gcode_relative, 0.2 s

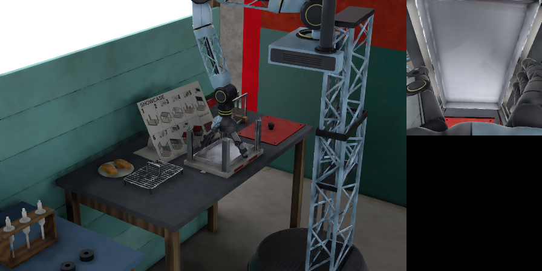R 380 211 45, 0 0 -100, 99 -10 0, 152, tips 0 -109 165, 30 106 168, 0 107 168, -30 107 168. Base. Camera -816 2552 1275, 45 -80 -40, -87 -49 0

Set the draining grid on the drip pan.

G91 G1 X0.1 Y0.1 Z14.0
M100 (thumb) 0.0 4.8 2.8
M100 (index) 0.0 -2.2 1.1
M100 (middle) 0.0 -3.4 2.8
M100 (ring) 0.0 -3.4 2.8
